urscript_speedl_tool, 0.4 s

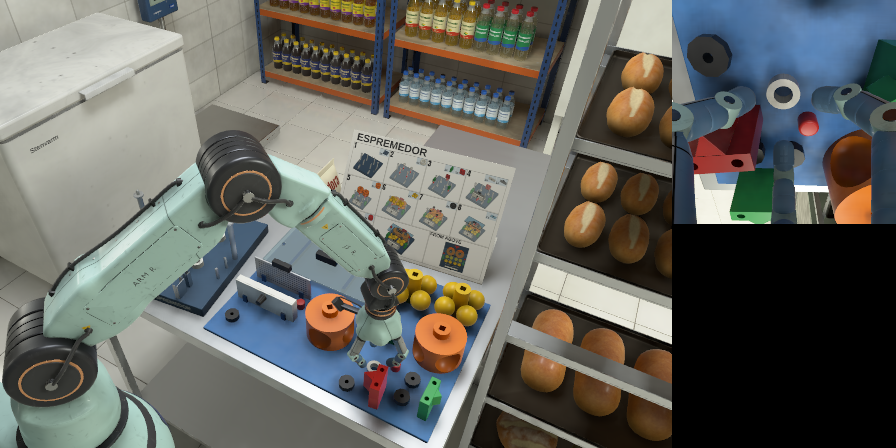R 88 957 677, 0 100 1, 84 0 54, 48, tips 0 -32 146, 28 16 146, -28 16 146. Base. Camera 1022, 0 66 75, 100 -1 0

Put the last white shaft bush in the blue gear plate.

speedl(in_tool([-0.001, 0.000, 0.030, 0.00, 0.00, 0.00]), a=5)
rq_move(168)
set_thumb([0.000, 0.000, 0.000])
set_index([0.000, 0.000, 0.000])
set_middle([0.000, 0.000, 0.000])
set_base([0.000, 0.000, 0.000])
